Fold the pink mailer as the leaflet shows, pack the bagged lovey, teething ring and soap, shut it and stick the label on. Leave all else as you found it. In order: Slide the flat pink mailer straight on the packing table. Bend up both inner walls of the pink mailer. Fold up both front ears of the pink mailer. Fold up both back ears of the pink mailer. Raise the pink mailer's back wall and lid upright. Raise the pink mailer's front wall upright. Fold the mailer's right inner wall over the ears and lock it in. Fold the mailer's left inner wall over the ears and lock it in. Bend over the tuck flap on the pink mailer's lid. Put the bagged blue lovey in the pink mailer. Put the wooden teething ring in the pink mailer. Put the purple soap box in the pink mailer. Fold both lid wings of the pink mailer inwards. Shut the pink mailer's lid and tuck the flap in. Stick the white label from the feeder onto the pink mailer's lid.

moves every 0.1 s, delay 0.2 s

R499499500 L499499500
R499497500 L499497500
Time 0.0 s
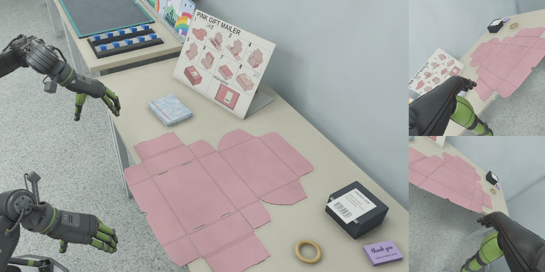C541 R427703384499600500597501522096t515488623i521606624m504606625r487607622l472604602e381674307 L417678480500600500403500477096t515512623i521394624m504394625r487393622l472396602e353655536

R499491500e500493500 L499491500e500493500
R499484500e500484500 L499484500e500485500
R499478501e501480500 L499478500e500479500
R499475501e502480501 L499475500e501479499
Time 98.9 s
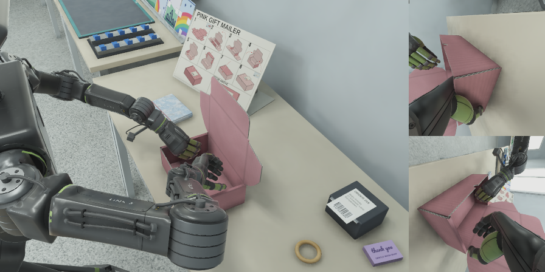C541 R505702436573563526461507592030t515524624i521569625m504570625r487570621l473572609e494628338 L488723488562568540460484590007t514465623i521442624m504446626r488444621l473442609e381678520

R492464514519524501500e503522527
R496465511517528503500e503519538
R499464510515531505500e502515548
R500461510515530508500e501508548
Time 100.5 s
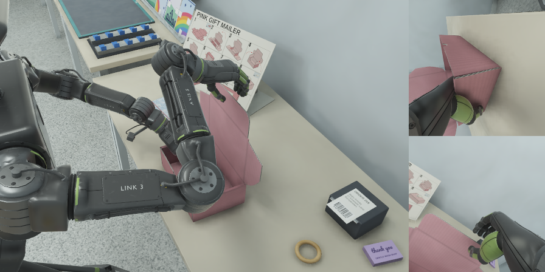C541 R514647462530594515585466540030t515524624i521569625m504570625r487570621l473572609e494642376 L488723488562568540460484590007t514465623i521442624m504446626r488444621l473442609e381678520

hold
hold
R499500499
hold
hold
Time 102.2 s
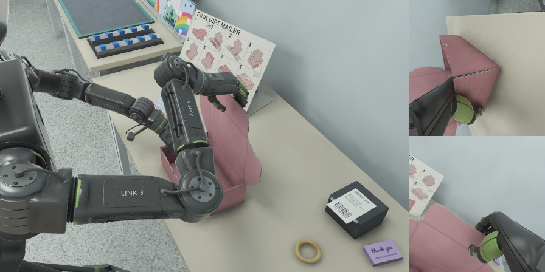C541 R514656462529595514586468540025t515527624i521567626m504567625r488568621l473570609e493647375 L488723488562568540460484590007t514465623i521442624m504446626r488444621l473442609e381678520

Rt500503500i500495500m500496500r500496500l500496500
Rt500503500i500494500m500496500r500496500l500496500
Rt500503500i500494500m500496500r500495500l500496500
Rt500504500i500494499m500496500r500495500l500496500
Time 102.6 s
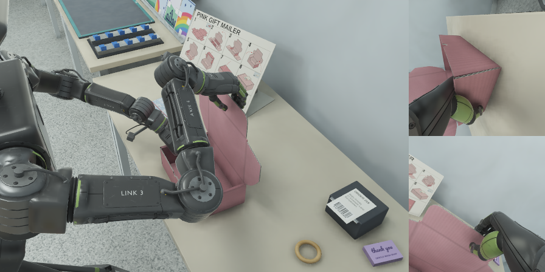C541 R514656462529595514586468540013t515532624i521559626m504561625r488562621l473563609e493647375 L488723488562568540460484590007t514465623i521442624m504446626r488444621l473442609e381678520

Rt500504500i500494499m500496500r500495500l500496500
Rt500504500i500495500m500496500r500495500l500496500
Rt500504500i500501500m500495500r500495500l500495500
Rt500499500i500501499m500495500r500496500l500495500
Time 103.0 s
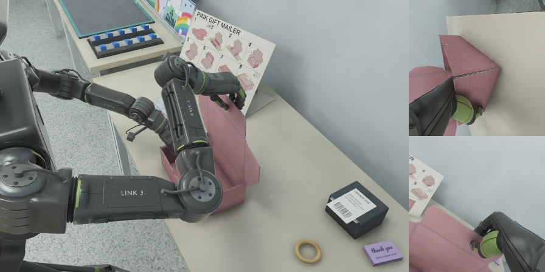C541 R514656462529595514586468540003t515536624i521553625m504556625r487556621l473558609e493647375 L488723488562568540460484590007t514465623i521442624m504446626r488444621l473442609e381678520

Rt501507498i500493498m500500499r500494500l501500500
Rt502518493i499489495m500499498r500497499l501499500
Rt503527489i499485494m500496497r501495498l500498499
R495502498501500498500t503528487i499485493r501494497l500498499
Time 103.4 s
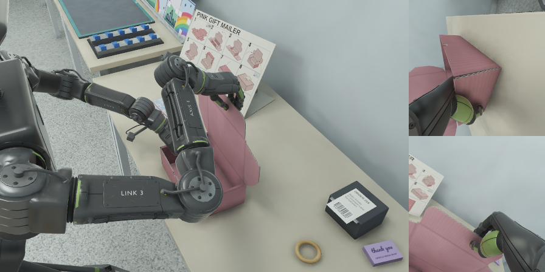C541 R514656462529595514586468540001t515536625i521551626m504552625r487551623l473555609e493647375 L488723488562568540460484590007t514465623i521442624m504446626r488444621l473442609e381678520

R487505495502500494500i497485493m500495498e500505493
R484508493505501488500t503527488e499509490
R486510494508501482500i499484493e498514488
R487512496509500479500l501499500e496519488
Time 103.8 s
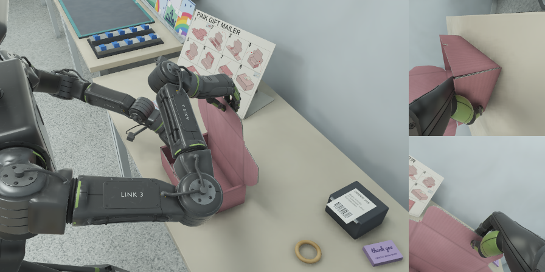C541 R511657460535592516583461540000t515538624i522550625m504552624r487551622l472555609e493648373 L488723488562568540459484590007t514465623i521442624m504446626r488444621l473442609e381678520

R486512496510500479500e496518488
R486514495510500480500
R486517495509500480500i494483492r502493497
R487519495509500479500
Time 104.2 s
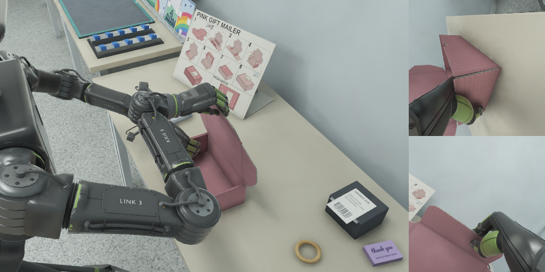C541 R506658458561574529567432531000t515538624i526550626m504552624r487551622l473556609e492654368 L488723488562567540459484590007t514465623i521442624m504446626r488444621l473442609e381678520

R489521496510501479500e492519495
R492523496510501480500t504524489m501494497l501498499e492517497
R494526497509500482500e491518498
R496523498507500487500e492515500
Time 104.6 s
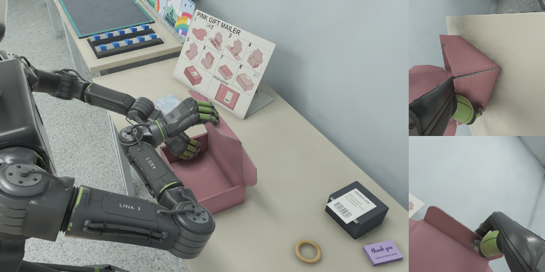C541 R501663456581546537541411520000t514540623i519551626m503552624r487552623l473555609e489662365 L488723488562567540459484590007t514465623i521442624m504445626r488444621l473442609e381678520

R498513499503500494500l499501500
hold
hold
R500505500500500500500t503519493i501486494m501496498r501495498
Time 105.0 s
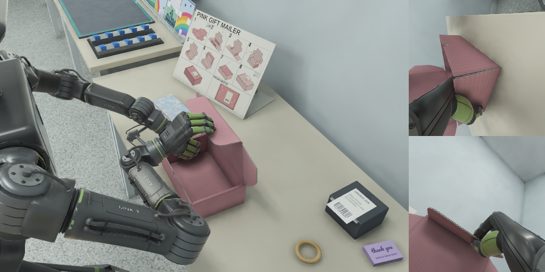C541 R499669455587529541526404513000t514539624i519551626m504552624r487551622l473554608e487667365 L488723488562567540459484590007t514465623i521442624m504446626r488444621l473442609e381678520

R500508500501500499500t501507498i501495498m500499499r500498499
R500511500t500499500i499501500m500501500r500501500l500501500
R500512500t500497499i499503500m499503500r500504500l500503500
R500513500t500496500i499504500m500505500r500504500l500505500
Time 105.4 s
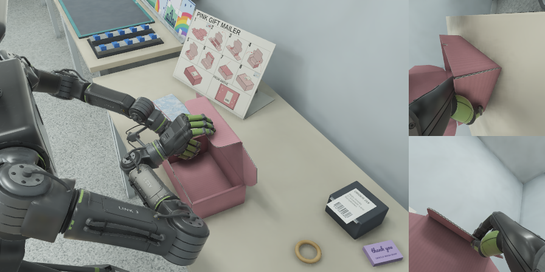C541 R499670455587527541524404512000t514538624i520552626m504553624r487552622l472555608e486667365 L488723488562567540459484590007t514465623i521442624m504446626r488444621l473442609e381678520

R500514500t500488500i500514499m500513500r500512499l500510501
R500514500t500492500i501515499m500512500r501512499l500509501
R501514500t501495500i502511497m501511500r501509499l500508500
R502514501r501507498
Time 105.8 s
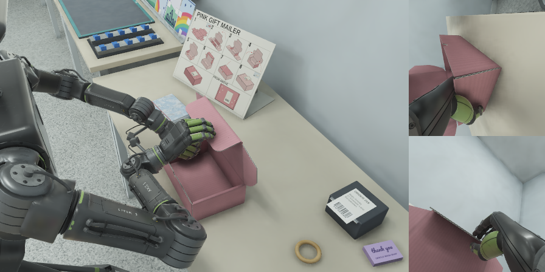C541 R498675455587527541525404512020t514530624i518565626m504564624r487563622l472563609e485670365 L488723488562567540459484590007t514465623i521442624m504446626r488444621l473442609e381678520

R503513501i502501499m501501501e499502502
R503512502i502498500m500498501r501501499
R504510502i502496500m500495500r500497500
Ri501494500m500492499r500495501
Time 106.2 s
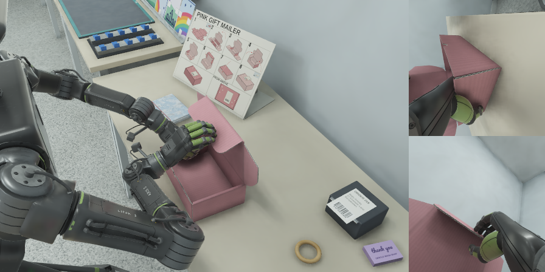C541 R499680455587527541524404511033t515527624i521574624m505575626r488572620l472568609e484672365 L488723488562567540459484590007t514465623i521442624m504446626r488444621l473442609e381678520

R501503501i500494500m500490498r499496501
Ri499494500m500489498
Ri499495500m500489498
Ri499496501m500490498r500499500
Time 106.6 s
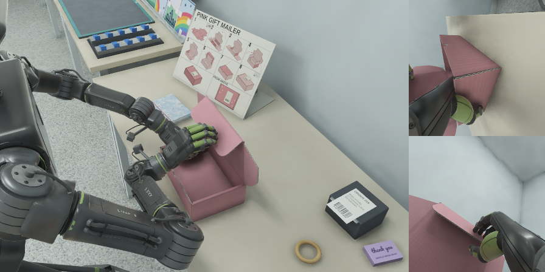C541 R500682455587527541524404511029t515527624i522569624m504573626r488568621l472569609e483672365 L488723488562567540459484590007t514465623i521442624m504446626r488444621l473442609e381678520

Ri499497501m500491498
R500496500499500502500i499500500
R498484499497500505500m500493498
R496475498497500506500
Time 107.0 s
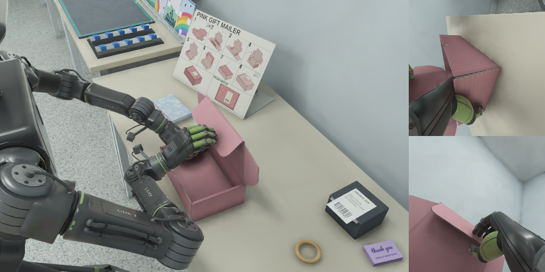C541 R500682455587528541525404512024t515527624i521565626m504566625r487567621l472569609e483672365 L488723488562568540459484590007t514465623i521442624m504446626r488444621l473442609e381678520

R495475498498500504500i500501500e507489499
R496475498m500499499e506489502
R497473499e506489502
R495471498m500501500e503494501
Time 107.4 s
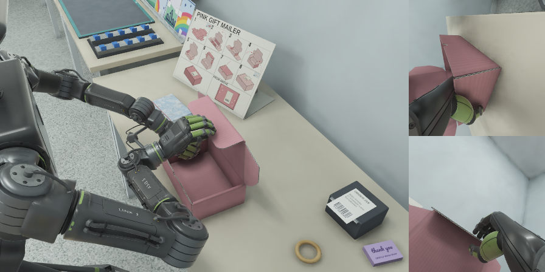C541 R498672454585535540531406515022t515527624i521566625m504562624r487567621l472569609e486669364 L488723488562568540459484590007t514465623i521442624m504446626r488444621l473442609e381678520

R488469495m500504501e498504498
R487474494e495509498
R492486497m500503501e497506499
hold
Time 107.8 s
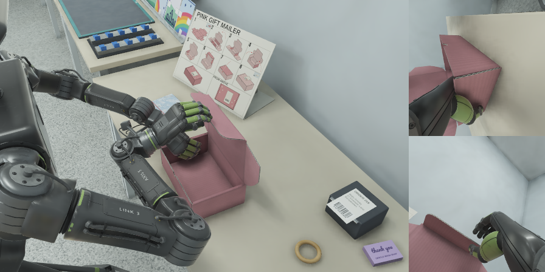C541 R495660453585535540531406515023t515527624i521566625m504564624r487567621l472569609e487667364 L488723488562568540459484590007t514465623i521442624m504446626r488444621l473442609e381678520

hold
hold
hold
L496511502502501498500t502494498m500504498r500501500
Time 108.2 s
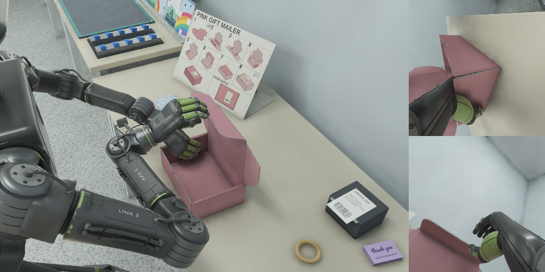C541 R494658453585535540531406515024t515527624i521566625m504566625r487567621l472569609e486668364 L488723488562568540459484590007t514465623i521442624m504446626r488444621l473442609e381678520

L495511502503501498500t501498499m500502499
Lt500501500i500499500m500499500r500499500l500499500
L495509501t500503500i500497500m500497500r500496500l500497500
L494503500t500505500i500495500m500495500r500494500l500494500
L493494498t501510501i500492501m500486500r500488500l500492500
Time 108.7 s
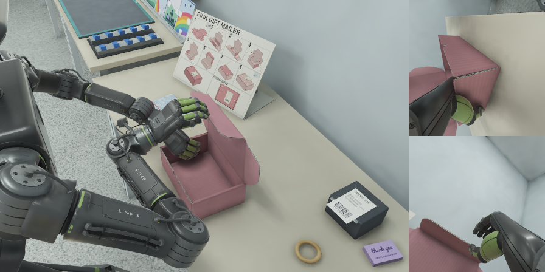C541 R494658453585535540531406515024t515527624i521566625m504566625r487567621l472569609e486668364 L488723488562567540460483590008t514466623i521441624m504445626r488444621l473442609e381678520

L493480496t501511501m500488500l500491500
L494468495t501509501i500496501r500493500l500492500
L494466495501500498500t500501501i500498501e499490507
L495468495499499498500t500497501e499489508
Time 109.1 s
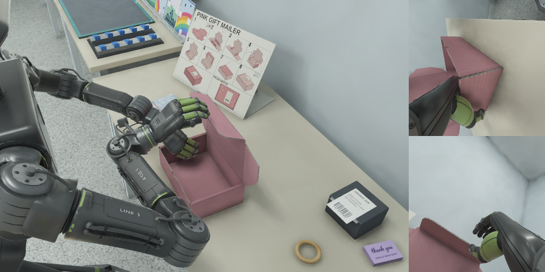C541 R494658453585535540531406515024t515527624i521566625m504566625r487567621l472569609e486668364 L486719488562567541460482590028t515476624i521433624m504432626r488433621l473433609e379677520

L494470496491498496500i500499500
L491469496483497493500t500498500
L484469499487498495500
L477468503
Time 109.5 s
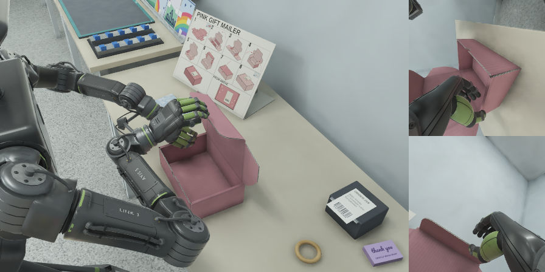C541 R494658453585535540531406515024t515527624i521566625m504566625r487567621l472569609e486668364 L483705486564566538458489590031t515476625i521431625m504430626r487430621l473428609e377673524

L468467509
L463469513e464459517
L475480508
L492493502
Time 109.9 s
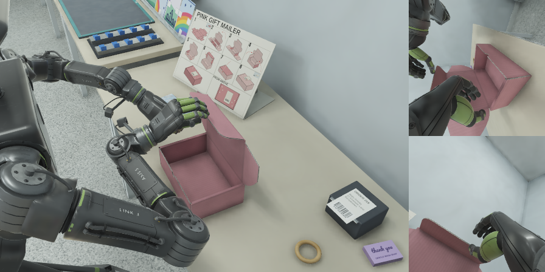C541 R494658453585535540531406515024t515527624i521566625m504566625r487567621l472569609e486668364 L473692487567567532456501590030t515476625i521431625m504430626r487430621l473428609e366664529

hold
R501500498
hold
hold
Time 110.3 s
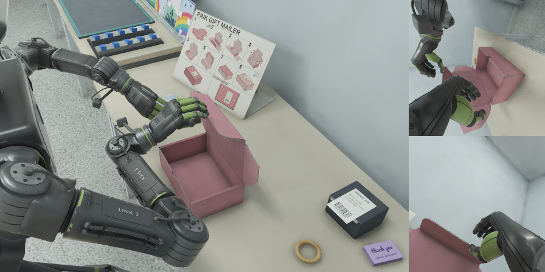C541 R494658453585535540531406515024t515527624i521566625m504566625r487567621l472569609e486668364 L467687490567568531456501590030t515476625i521431625m504430626r487430621l473428609e360657532

L498499499
hold
hold
hold
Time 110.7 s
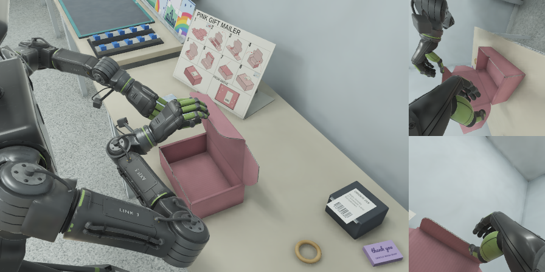C541 R494658453585535540531406515024t515527624i521566625m504566625r487567621l472569609e486668364 L467687490567568532456501590030t515476625i521431625m504430626r487430621l473428609e359656532

L500499498
hold
L499498496499501499500
L498497495497502499500
L498496494496502499500
L498496493495503499500e498503498
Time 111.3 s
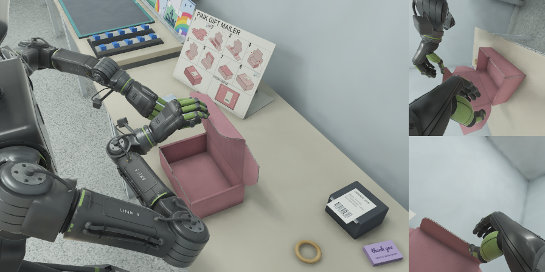C541 R494658453585535540531406515024t515527624i521566625m504566625r487567621l472569609e486668364 L467687489567568530457503590030t515476625i521431625m504430626r487430621l473428609e359656532

L498494491494504499500e497504498
L498493490493504499500e498502499
L499491490493503497500e497501499
L499489491492503496500e496501498
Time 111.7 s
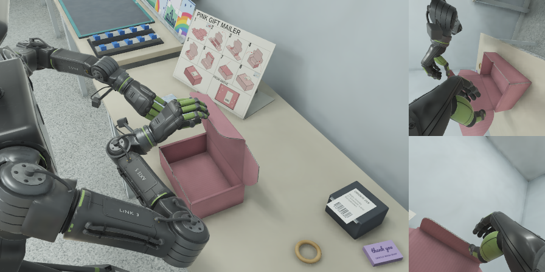C541 R494658453585535540531406515024t515527624i521566625m504566625r487567621l472569609e486668364 L466685486570569521462511592030t515476625i521431625m504430626r487430621l473428609e358657531

L499486491490503496500e495500499
L500484492489503495500e495500499
L501481494489502494500e495501498
L502479497488500493500
